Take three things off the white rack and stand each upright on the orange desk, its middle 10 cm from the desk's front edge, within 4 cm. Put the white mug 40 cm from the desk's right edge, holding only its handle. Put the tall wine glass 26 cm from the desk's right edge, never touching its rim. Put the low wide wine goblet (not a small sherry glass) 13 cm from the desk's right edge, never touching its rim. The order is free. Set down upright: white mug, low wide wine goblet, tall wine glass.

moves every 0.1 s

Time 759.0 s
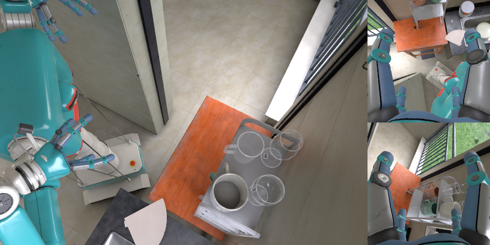C569 R442654299562543566576490436126t500427623i572500623m500572623r428500623e415690223 L425639371549580466501460408126t500573623i573500623m500427623r427500623e370623451

R499499500 L499499500
hold
R500499502502499502500
R500498505505498504500
R500498509508498507500
R501498512510497511500
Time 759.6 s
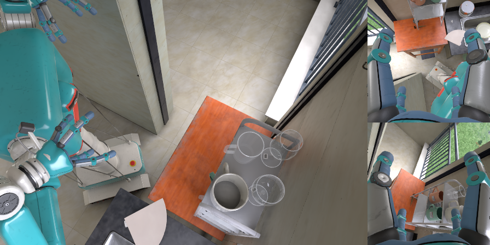C569 R442654302557541571578502437126t500427623i572500623m500572623r428500623e415691223 L425639371549580466501460408126t500573623i573500623m500427623r427500623e370623451

R501497515513496515500e506503502
R501495517516495518500e508504503
R501493519519495522500e508506502
R502491520522494526500e508506503
R503489520524494530500e509507504
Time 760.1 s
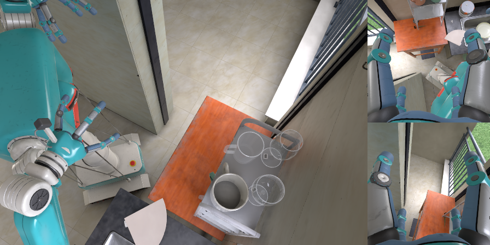C569 R442650313534532589572553454126t500427623i572500623m500572623r428500623e419692224 L425639371549580466501460408126t500573623i573500623m500427623r427500623e370623451

R505486520525494535500e511509504
R509483519526493539500
R514481518527493543500
R519479515528493548500e512509506
R526478512529493552500e513509507
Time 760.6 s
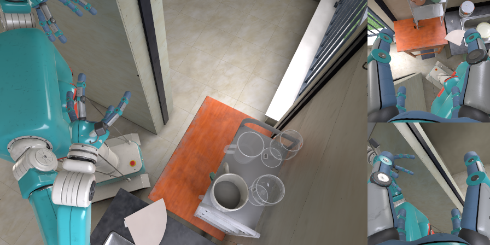C569 R449640323509498600506600501126t500427623i572500623m500572623r428500623e424696227 L425639371549580466501460408126t500573623i573500623m500427623r427500623e370623451

R536479510529492555500e514509508
R546483506529492558500e513508508
R554487504530492561500e514509509
R560493502531492562500e513508509 Le500499501
R562498500532492560500
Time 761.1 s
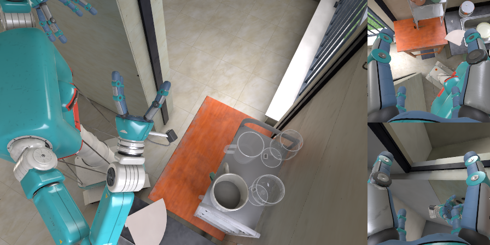C569 R478633325522457587415535539126t500427623i572500623m500572623r428500623e432700232 L425639371549580466501460408126t500573623i573500623m500427623r427500623e370623451

R562504499532493558500
R559508498533494555500
R555512497533496552500
R550515497532498549500e511491510 Le500501500
R545519497532500546500e510487510
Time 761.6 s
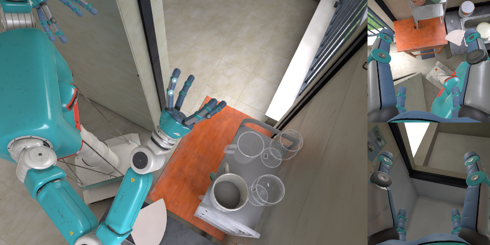C569 R510640323565453559432429518126t500427623i572500623m500572623r428500623e439699237 L426639371549580466501460408126t500573623i573500623m500427623r427500623e370623451

R539523496532503543500e509487509
R533527495530505540500e509487510
R527531494529507537500e508486510
R521534492527510535500e507484510
R514535491525513532500e506485509
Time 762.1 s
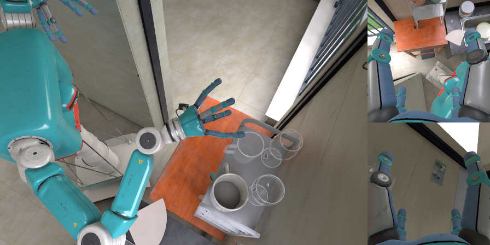C569 R527658318595486529494404473126t500427623i572500623m500572623r428500623e444691243 L426639371549580466501460408126t500573623i573500623m500427623r427500623e370623451

R508535489523515529500e506485510
R503535487521517527500e505486509
R499533486518518524500e504486508
R494531485515519521500e503487507
R491528484513520518500e503487508
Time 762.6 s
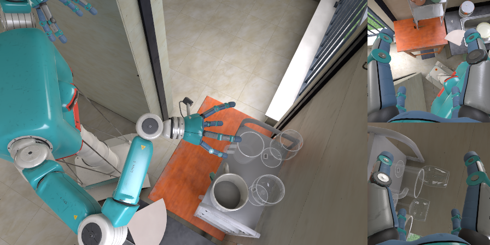C569 R527678310597525498518423438126t500427623i572500623m500572623r428500623e446684247 L425639371549580466501460408126t500573623i573500623m500427623r427500623e370623451

R488524484511519515500e502489507
R487519484509518512500e501490505
R486515485507517510500e501490505
R486512486505515508500e501491505
R487510488504513507500e500492504
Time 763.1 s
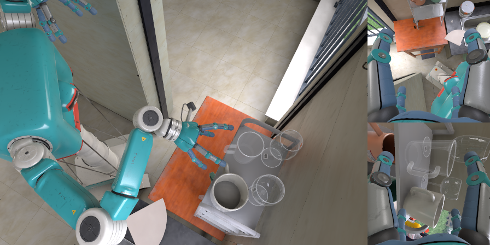C569 R520688301585545473510436424126t500427623i572500623m500572623r428500623e447678250 L425639371549580466501460408126t500573623i573500623m500427623r427500623e370623451

R489507490503512505500e501495504
R491504492502509504500e501497503
R493502494501506503500e500497502
R496501496500504501500e500498501
hold
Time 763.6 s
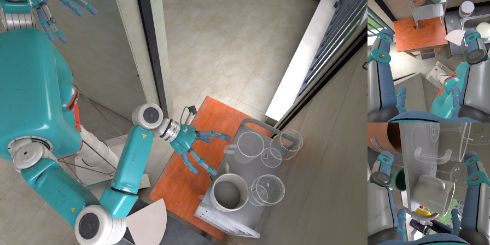C569 R516691298579550464502439421126t500427623i572500623m500572623r428500623e447676251 L425639371549580465501460408126t500573623i573500623m500427623r427500623e370624451

R499498500500500500500
hold
hold
hold
hold
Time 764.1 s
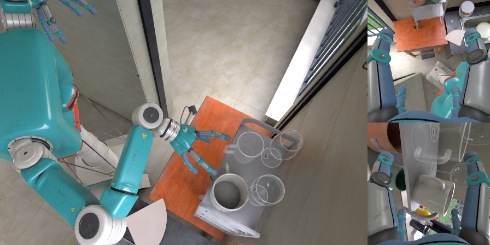C569 R516691298579550464503439421126t500427623i572500623m500572623r428500623e447676252 L425639371549580466501460408126t500573623i573500623m500427623r427500623e370623451

R499498500
R498497500
hold
hold
hold
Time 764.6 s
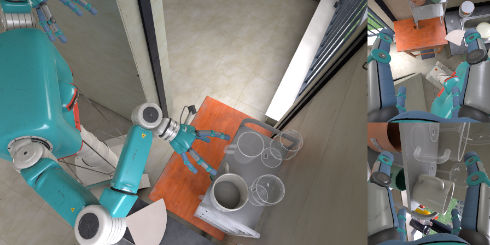C569 R516690298579550464503439421126t500427623i572500623m500572623r428500623e447676252 L425639371549580465501460408126t500573623i573500623m500427623r427500623e370623451

R500499499501501501500t500507500i493500500m500493500r507500500
R501499499501502502500t500512500i488500500m500488500r512500500
R501499500501503502500t500511500i489500500m500489500r511500500
R501499500502504502500t500509499i490500499m500490499r510500499
R501499500502504503500t500506500i490500500m500490500r510500500
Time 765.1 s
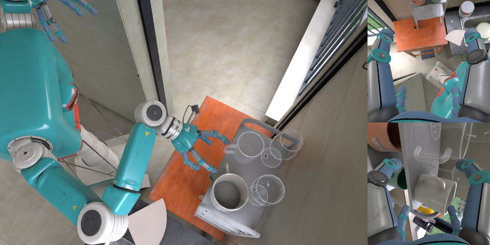C569 R516690298575554461501441419104t500441623i558500623m500558623r442500623e448676253 L425639371549580465501460408126t500573623i573500623m500427623r427500623e370623451

R501499500502504503500t500505500i489500500m500489500r511500500
R502499500502504503500t500505500i488500500m500488500r512500500
R502498499502505503500t500506500i489500500m500489500r511500500
R502498499502504503500t500508500i489500500m500489500r511500500
R502499500502504503500t500508500i488500500m500488500r512500500
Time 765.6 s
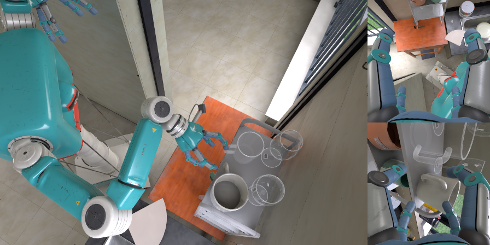C569 R518691297568559458498444417079t500450623i543500623m500543623r457500623e450675257 L425639371549580465501460408126t500573623i573500623m500427623r427500623e370623451

R501500499501504503500t500509500i488500500m500488500r512500500
R501500499501504503500t500508500i488500500m500488500r512500500
R502500499502503502500t500510500i487500500m500487500r513500500
R502499498502503502500t500512500i494500500m500492500r508500500
R502500498501503502500t500512500i494500500m500494500r506500500
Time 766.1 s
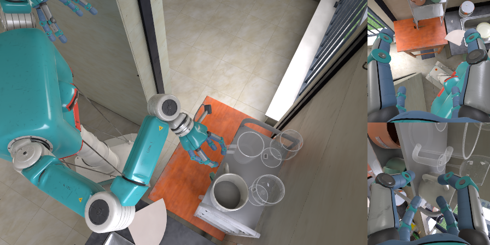C569 R519691297562564455495446416049t500465623i528500624m500527624r473500624e452676260 L425639371549580466501460408126t500573623i573500623m500427623r427500623e370623451

R502500499501503502500t500513500i496500500m500496500r504500500
R502500499t500503499i493500498m500493498r507500498
R501500499501502501500t500510496i482500493m500482493r518500493
R501500498501502501500t500503499i496500499m500496499r504500499
R501500498t500510497i490500496m500490496r510500496
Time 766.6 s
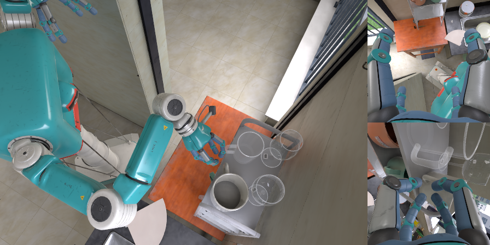C569 R520692296559566454493447415025t500477621i516500620m500515620r485500620e453676261 L425639371549580465501460408126t500573623i573500623m500427623r427500623e370623451

R501501499500501501500t500498502i508500503m500509503r491500503
R501501499t500499502
R501500499i509500503
R501500498t500499501
R501500498
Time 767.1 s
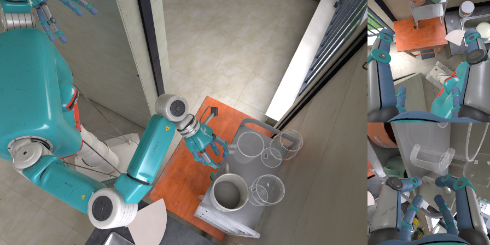C569 R521693296558567453493447415033t500476623i523500623m500523623r477500623e453676262 L425639371549580465501460408126t500573623i573500623m500427623r427500623e370623451

R501500498
R500500499
R500500499
R500500499
R500500499
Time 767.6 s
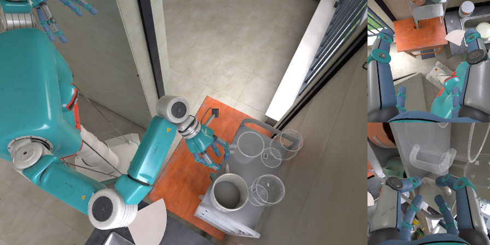C569 R522694295558567453493447415034t500476623i524500623m500523623r477500623e453677261 L425639371549580465501460408126t500573623i573500623m500427623r427500623e370623451

R500500499
R500499499
hold
hold
hold
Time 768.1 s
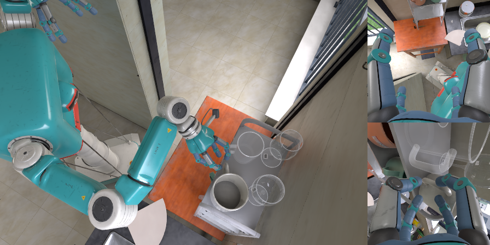C569 R522694295558567453493447415034t500476623i524500623m500523623r477500623e453677261 L425639371549580465501460408126t500573623i573500623m500427623r427500623e370623451

R502502497500501500500
R505506494
R507509493500501500500
R508509493500501500500
R506506494500501500500
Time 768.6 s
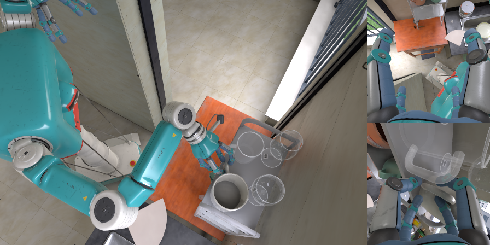C569 R526698292557567452491447416034t500476623i524500623m500523623r477500623e454679261 L426639371549580466501460408126t500573623i573500623m500427623r427500623e370623451

R503503496
R501501498
hold
hold
Rt500505500i496500500m500497500r503500500
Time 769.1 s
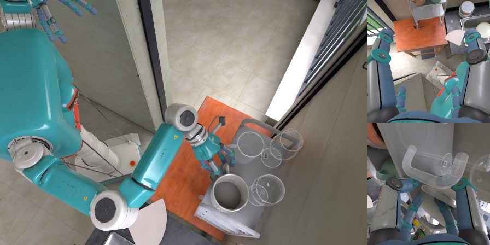C569 R526699291557567452491447416034t500476623i524500623m500523623r477500623e454679261 L425639371549580465501460408126t500573623i573500623m500427623r427500623e370623451

Rm500496500r504500500
Rt500505500i496500500
Rt500505500i495500500m500496500r504500500
Rt500505500i495500500m500496500r504500500
Rt500505500m500496500r504500500
